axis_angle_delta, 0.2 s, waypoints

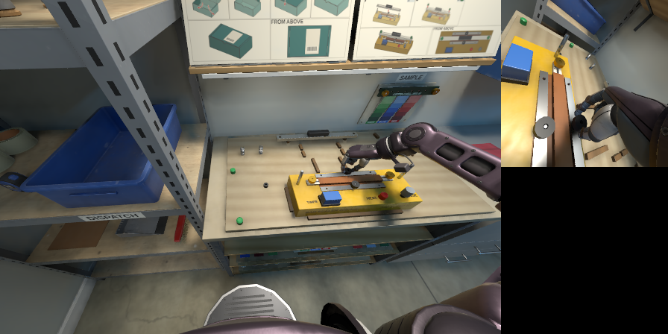R 478 -371 105, 0 0 -100, 64 77 0, 5, tips 2 27 104, 24 50 106, 6 38 58, -9 35 52, -18 34 47. Base. Camera 129 -9 546, 66 -4 -75, -7 -100 0

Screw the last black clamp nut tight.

position: 0.0 0.0 0.0; gripper: 0.0; thumb: 1.2 0.7 -0.3; index: -0.7 -0.8 -0.4; middle: 0.0 0.0 0.0; ring: 0.0 0.0 0.0; little: 0.0 0.0 0.0
